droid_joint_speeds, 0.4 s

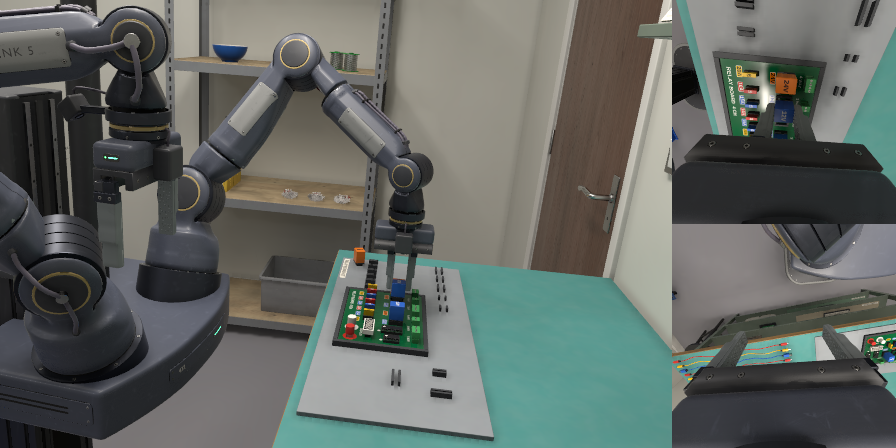R joints -35 -26 -11 116 -23 99 24, 219 -261 282, 0 0 -100, 0 100 0, 110. L joints 6 31 7 97 -29 56 -67, 482 240 67, 0 0 -100, 99 10 0, 26. Torso joints 501. Base. Camera 571 -862 526, -19 93 -30, 97 22 7

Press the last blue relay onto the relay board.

[0.00, 0.01, 0.00, 0.00, 0.00, 0.00, 0.00, 0.00, 0.01, 0.09, -0.03, 0.03, -0.04, -0.11, 0.03, 1.00, 0.000, 0.000, 0.000, 0.000]
